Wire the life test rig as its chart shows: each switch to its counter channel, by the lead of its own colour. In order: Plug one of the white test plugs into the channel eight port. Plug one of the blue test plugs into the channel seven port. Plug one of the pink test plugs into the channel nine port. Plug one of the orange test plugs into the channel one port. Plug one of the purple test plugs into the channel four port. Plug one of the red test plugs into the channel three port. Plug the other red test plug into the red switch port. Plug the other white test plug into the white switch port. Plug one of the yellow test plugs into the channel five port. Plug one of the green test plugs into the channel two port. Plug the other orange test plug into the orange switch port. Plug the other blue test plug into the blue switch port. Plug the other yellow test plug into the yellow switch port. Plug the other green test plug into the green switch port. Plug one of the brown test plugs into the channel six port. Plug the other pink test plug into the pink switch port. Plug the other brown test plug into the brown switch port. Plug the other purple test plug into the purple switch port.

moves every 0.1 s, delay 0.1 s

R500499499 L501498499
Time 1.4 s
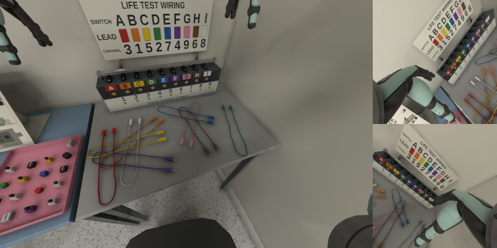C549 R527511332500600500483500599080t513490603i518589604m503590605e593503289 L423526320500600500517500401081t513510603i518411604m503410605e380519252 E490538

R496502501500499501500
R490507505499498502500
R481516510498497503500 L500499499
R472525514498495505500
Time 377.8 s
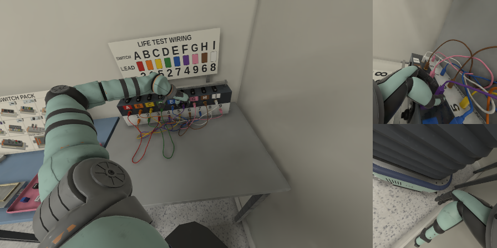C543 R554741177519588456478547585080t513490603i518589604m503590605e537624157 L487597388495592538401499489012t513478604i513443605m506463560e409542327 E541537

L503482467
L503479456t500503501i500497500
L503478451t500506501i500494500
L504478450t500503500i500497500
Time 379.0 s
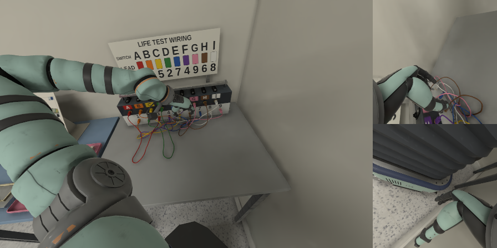C543 R554741177519588456478547585080t513490603i518589604m503590605e537624157 L489580351495592538401499489032t513491605i513430606m506463562e404515309 E541537

hold
hold
hold
hold
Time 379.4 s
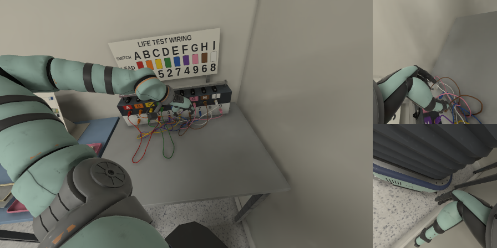C543 R554741177519588456478547585080t513490603i518589604m503590605e537624157 L489580351495592538401499489033t513492605i513430606m506463562e404515309 E541537

hold
hold
hold
hold
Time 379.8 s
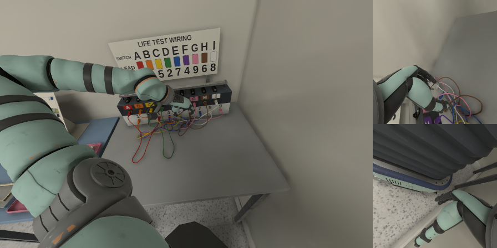C543 R554741177519588456478547585080t513490603i518589604m503590605e537624157 L489580351495592538401499489033t513492605i513430606m506463562e404515309 E541537

done
